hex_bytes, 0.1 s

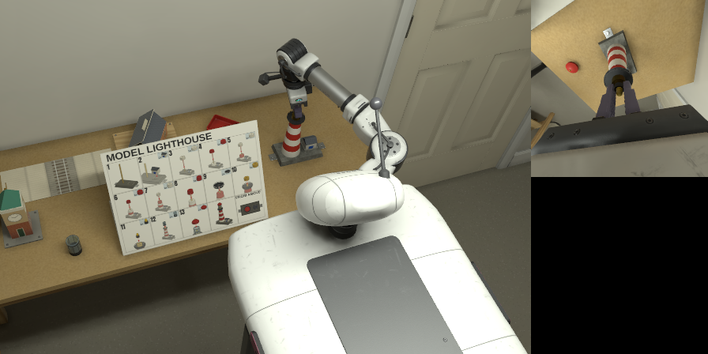R 192 1353 1278, 17 98 3, -16 -1 99, 15. Base. Camera 1548, 6 79 61, 100 -7 0

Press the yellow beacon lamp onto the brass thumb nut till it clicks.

800800800800800800F11800800800
